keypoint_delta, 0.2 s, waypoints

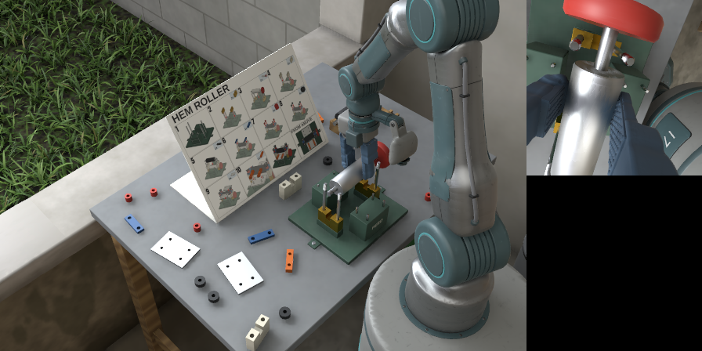R 210 1030 1012, 12 98 -13, 68 -17 -71, 43. Base. Camera 1189, -2 72 70, 100 3 0

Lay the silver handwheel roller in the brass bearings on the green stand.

R500534501507499494493503508 B500500500
